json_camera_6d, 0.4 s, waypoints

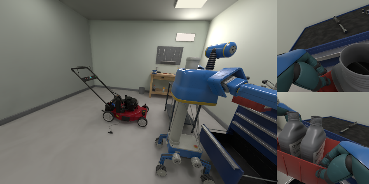R 1033 65 781, -16 62 77, 98 -1 21, 0, tips 15 41 123, 20 52 125, 6 53 126. L 1133 13 963, 1 100 -2, -98 0 -21, 0, tips 15 -41 124, 21 -52 126, 5 -52 125. Base. Camera 1224, 6 -95 -31
{"right": {"position": [1.033, 0.065, 0.781], "rotation": [-0.135, -0.784, 0.605, 0.978, -0.006, 0.210], "gripper": 0.000, "thumb": [0.015, 0.041, 0.123], "index": [0.020, 0.052, 0.125], "middle": [0.006, 0.053, 0.126]}, "left": {"position": [1.133, 0.013, 0.963], "rotation": [0.206, -0.025, -0.978, -0.979, 0.000, -0.206], "gripper": 0.000, "thumb": [0.015, -0.041, 0.124], "index": [0.021, -0.052, 0.126], "middle": [0.005, -0.052, 0.125]}, "base": [0.000, 0.000, 0.000]}

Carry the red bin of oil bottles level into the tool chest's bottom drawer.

{"right": {"position": [1.029, 0.099, 0.792], "rotation": [-0.135, -0.785, 0.605, 0.978, -0.006, 0.211], "gripper": 0.000, "thumb": [0.024, 0.076, 0.102], "index": [0.019, 0.029, 0.112], "middle": [0.005, 0.041, 0.119]}, "left": {"position": [1.129, 0.045, 0.975], "rotation": [0.203, -0.027, -0.979, -0.979, 0.001, -0.203], "gripper": 0.000, "thumb": [0.021, -0.076, 0.105], "index": [0.018, -0.024, 0.109], "middle": [0.005, -0.045, 0.122]}, "base": [0.000, 0.000, 0.000]}
